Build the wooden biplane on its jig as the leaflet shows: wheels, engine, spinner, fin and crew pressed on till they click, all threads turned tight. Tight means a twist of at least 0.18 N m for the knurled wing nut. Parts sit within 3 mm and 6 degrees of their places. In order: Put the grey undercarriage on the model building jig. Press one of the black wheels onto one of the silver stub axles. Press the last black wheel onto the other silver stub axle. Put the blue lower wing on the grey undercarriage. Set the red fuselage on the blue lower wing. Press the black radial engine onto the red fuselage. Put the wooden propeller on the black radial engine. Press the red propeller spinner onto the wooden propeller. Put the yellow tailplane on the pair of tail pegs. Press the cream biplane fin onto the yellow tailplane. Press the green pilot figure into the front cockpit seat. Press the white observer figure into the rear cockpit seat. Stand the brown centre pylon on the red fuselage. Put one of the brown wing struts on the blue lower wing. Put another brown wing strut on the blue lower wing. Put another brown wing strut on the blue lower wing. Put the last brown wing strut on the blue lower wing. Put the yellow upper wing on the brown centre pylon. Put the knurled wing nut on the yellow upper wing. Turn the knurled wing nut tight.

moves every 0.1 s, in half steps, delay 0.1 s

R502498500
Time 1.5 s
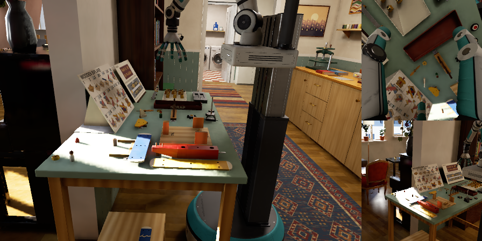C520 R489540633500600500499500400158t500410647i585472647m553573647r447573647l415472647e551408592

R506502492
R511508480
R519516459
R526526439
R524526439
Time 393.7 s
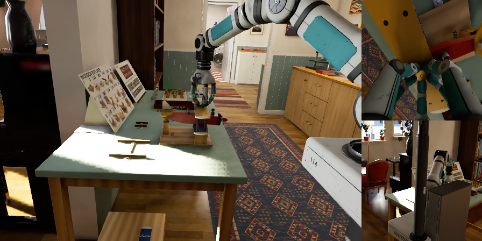C520 R525575511500600500490500599020t500482646i517494646m511514646r489515645l483495645e569482424

R502496498500606500500
R502496498502606500500
R502496498502606500500
R502496498500604502500
R502496498500604502500
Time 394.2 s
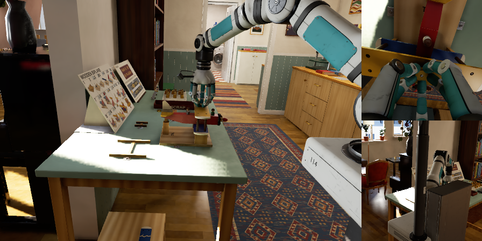C520 R525575511501600500578499563020t500482646i517494646m511514646r489515645l483495645e569482424

R502496498500606500500
R502496498500606500500
R502496498500606500500
R502496498502604500500
R502496498502600500500
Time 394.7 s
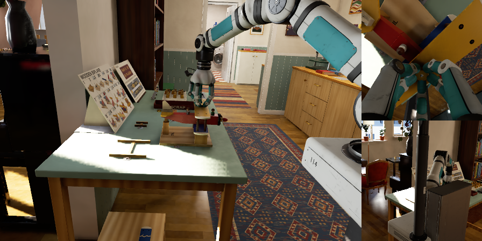C520 R525575511500600500595500469020t500482646i517494646m511514646r489515645l483495645e569482424

R502496496500588500500i488507493m492490493l513501493
R502496498500554500500
R502496498500520500500
Rt500508496i491505494m493491494r506491495l510501495
Rt500506497i493504496m495493496r504493496l508501496
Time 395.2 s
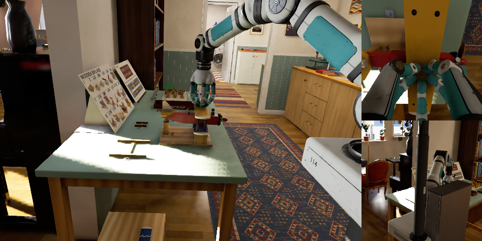C520 R525575511500600500559500419020t500482646i517495646m510515646r489515645l483494645e569482424

Rt500505498i494503497m496495497r503495497l506501497
Rt500502499i498501499m499498499r501498499l502500499
Rt500500499i500500499m500500499r501500500l501500500
Rt500499500i501500500m500501500r500501500l500499500
Rl499500500
Rt500499500i501500500m500501500r499501500
Rt500498499i502500499m501502499r499502499l498499499
hold
Ri501500500m501501500r499501500
Rt500499501i502499501m502501501l498500501
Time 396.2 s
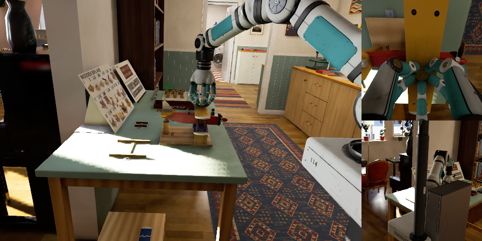C520 R525575511500600500559500419027t500479646i520494645m512518645r487518645l480493645e569482424

R502498498500494500500t500498501
R502498498500460500500m501501501r500500501
R502498498500424500500l499500501
R502496498500406500500
R502496498500398500500
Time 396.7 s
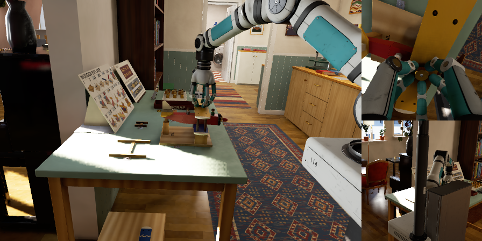C520 R525575511500600500585500448030t500477646i522493646m513519647r487519646l478493647e569482424

R502498498500396500500
R502498498500396500500
R502498498500394500500
R502498498500394500500
R502498498500396500500
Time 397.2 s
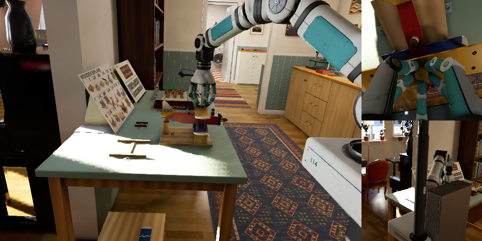C520 R525575511500600500591499542030t500477646i522493646m513519647r487519647l478493647e569482424

R500496498500396500500
R502496498500394500500
R502498498500394500500
R502498498500396500500
R502498498500396500500
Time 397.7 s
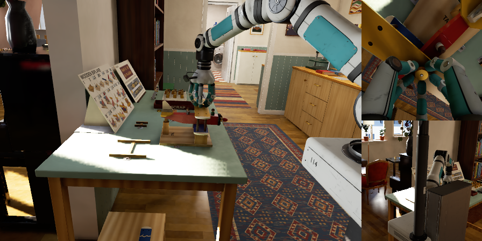C520 R525575511500600501514499599030t500477646i522493646m513519647r487519647l478493647e569481424

R502496498500394500500
R502496498500394500500
R502498498500396500500
R502498498500396500500
R500498498500394500500
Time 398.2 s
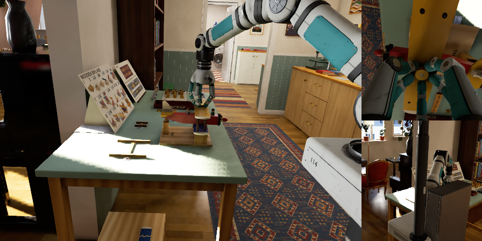C520 R526575511500600500425500566030t500477646i522493646m513519647r487519647l478493647e570481424

R500498498500394498500
R502498496500394498500
R502498496500396500500
R502498498500396500500
R502498498500394500500
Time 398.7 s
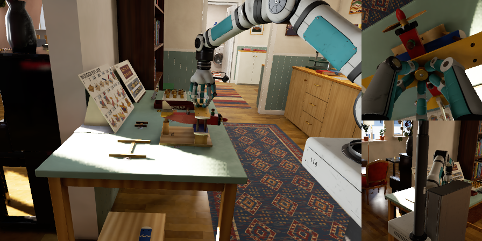C520 R525575511500600500404500473030t500477646i522493646m513519647r487519647l478493647e569482424

R502496498500394500500
R502496498500396500500
R502498498500396500500
R502498498500394500500
R502498498500398502500
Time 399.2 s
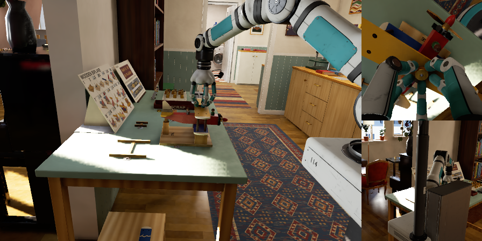C520 R525575511500600500471500404030t500477646i522493646m513519647r487519647l478493647e569482424

R502498498500404502500m500499500l501500500
R502498498502432500500t500504500i497501501m498497500r502497500l504501500
R502496498502470500500t500505500i496501501m497496500r503496500l505502500
R500496498500492500500t500505500i496501500m497496500r503496500l505502500
Rt500502499i496501498m498497498r502497498l504501498
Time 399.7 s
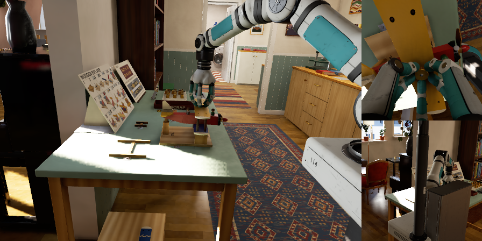C520 R525575511500600500530500405024t500480647i519494647m512516647r488516647l481494647e569481424

R502498498t500504497i492503495m495493495r504494496l509503495
Rt500506496i489503494m493491494r506492494l511503493
R502496498500526500500i490503495m494492495
R502496498500562500500r505493496l510503495
R502496498500588500500
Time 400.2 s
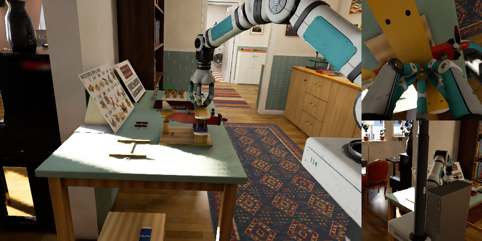C520 R525575511500600500517500401020t500482645i518494646m511514646r490514645l482494646e569482424

R502496498500600500500m493492495l511503495
R502496498502604500500t500507496i488504493m492490493r506490494l513504493
R502496498502606500500t500508496i487505493m491489493r507489493l515504492
R502496498500606502500
R502496498500606502500i487504493
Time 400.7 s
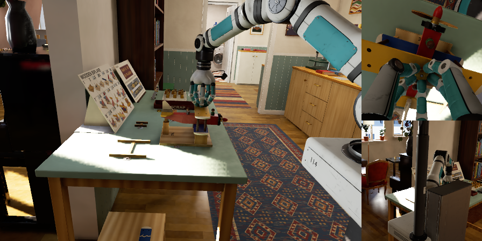C520 R525575511500600500429500429020t500482645i517494646m511514646r490514645l483494646e569482424

R502496498500606500500t500508496m491490493
R502496498500604500500
R502496498500604500500
R502496498500606500500
R502496498500606500500
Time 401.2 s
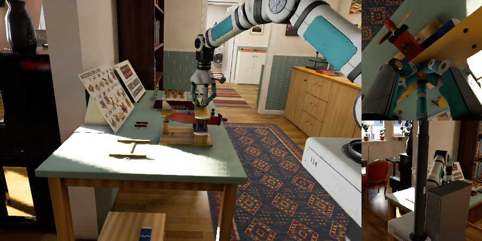C520 R525575511500600500402500521020t500482645i517494646m511514646r490514645l483494646e569482424

R502496498500606502500
R502496498500606502500
R502494498500604500500
R502496498500604500500
R502496498500606500500
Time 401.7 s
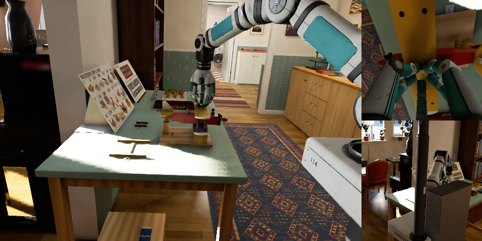C520 R525575511500600500464500593020t500482645i517494646m511514646r490514645l483494646e569482424

R502494496500606500500
R502496498500606500500m490490493
R502496498502606502500
R502494498502604502500
R502494498500604500500
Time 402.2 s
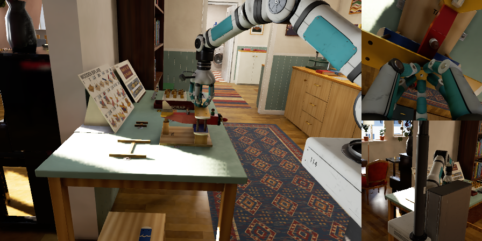C520 R525575511500600501559500581020t500482645i517494646m511514646r490514645l483494646e569482424

R502496498500606500500
R500496498500606500500
R502494496500606500500
R502494498500604500500
R502496498502604500500
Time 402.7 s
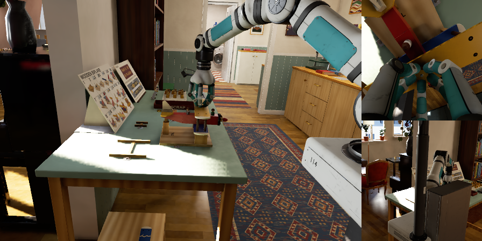C520 R525575511500600500600500495020t500482645i517494646m511514646r490514645l483494646e569482424

R502496498502604500500
R502494498500600502500
R502494498500584502500
R502494498500546500500
hold
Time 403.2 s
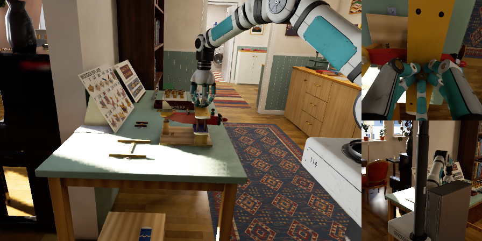C520 R525575511500600500561500421020t500482645i517494646m511514646r490514645l483494646e569482424

Rt500506497i490502495m492493494r506493495l512504493
Rt500505498i491501496m492494495r505494496l510503494
hold
hold
hold
R502492498
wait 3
Rt500504498i494501497m495496497r503496498l507502497
Rt500501499i499500499m499499499r501499499l502501499
Rt500499500i501500500m500501500r500501500l499500500
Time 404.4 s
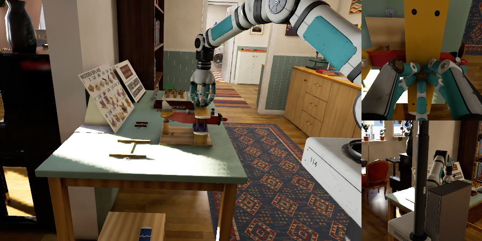C520 R525575511500600500560500420021t500482646i518494646m511515646r489514646l482494647e569482424

Rm500501500
Rt500499500i501500500m500501500r500501500
Rt500498500i501499500m501501500r499501500l499499500
Rt500498500i502499500l498499500
Rm501501500r499501500
R502498496500490500500t500499500i502500500m501502500r499502500l498499500
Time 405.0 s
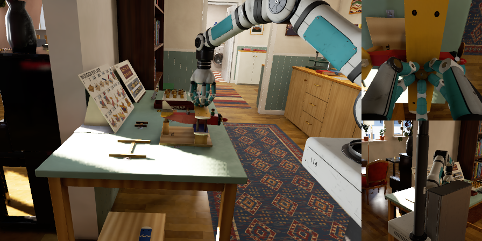C520 R525574511500600500560500420025t500479646i520493646m512517646r488516646l480493647e569482424

R502498496500454500500t500498500i502500500m502502500r498502500
R502498498500420500500l499500500
R502498498500404500500t500499501r499501501
R502498498500398500500
R500498498500396500500
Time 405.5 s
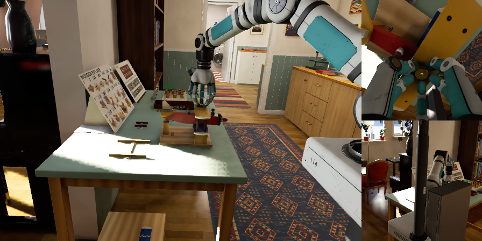C520 R526574511500600500595500468030t500477646i522493646m514519646r486518646l478493647e569482424

R500498498500396500500
R502498498500396500500
R504498498500394502500
R502496498500394502500
R502496498500396500500
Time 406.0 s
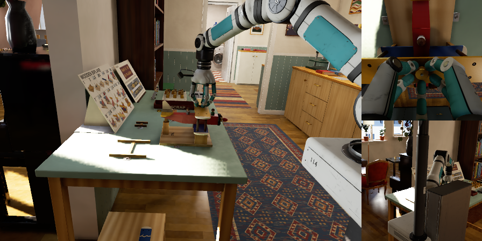C520 R525574511500600500578500562031t500477647i522493646m514519646r486519647l478493647e569482424

R502498498500396500500
R502498498500396500500
R502498498500396500500
R500496498500394500500
R502498498500394500500
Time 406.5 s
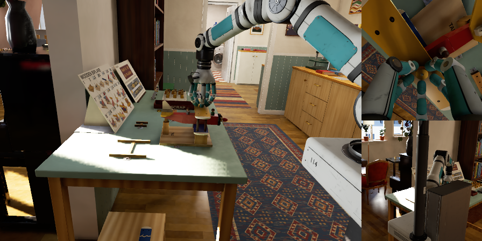C520 R525574511500600500491500600031t500477647i522493646m514519646r486519647l478493647e569482424

R502498498500396500500
R502498498500396500500
R502498498502394500500
R502498498502394500500
R502496498500400500500
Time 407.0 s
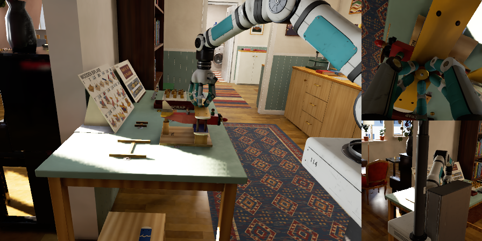C520 R526574511500600501412500547031t500477647i522493646m514519646r486519647l478493647e569481424

R500498498500404500500t500501500
R502500498500430500500t500504500i497501500m498497500r503497500l504501500
R502498496500470500500t500505500i496501500m497496500r503496500
Rt500505500r504495500l505502500
Rt500504500i496501500m497496500l504502500
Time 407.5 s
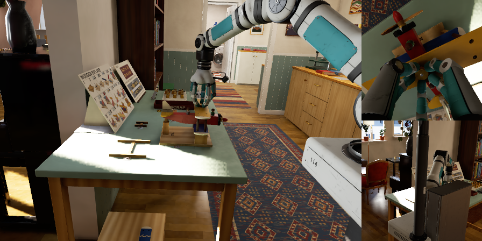C520 R525574511500600500401500489024t500481647i519494646m512516647r488516647l481494647e569481424

Rt500503499i498501499m499498499r503496498l503501499
Rt500506496i493502496m496494496r506492494l507502495
Rt500509494i489504493m493491493r508488491l512503492
Rt500507496i492503496m495493496r507491494l509503495
R502496498500520500500m495494496
R502496498500550500500i493503496
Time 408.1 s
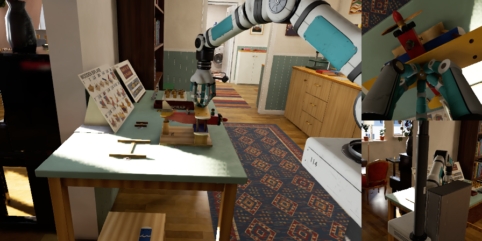C520 R525575511500600500401500489020t500482646i517494645m511514646r489515647l483495646e569481424

R502498498500574500500l509502496
R502498498500588500500t500508496i491504495m494493495r507490494l509502495
R502496498500594500500t500509495i490505494m493492494r508489492l511502494
R502498498500596500500t500510495i489505494m492491493r508487492l513502493
R500498498500596500500i488505493m491490493r509487491
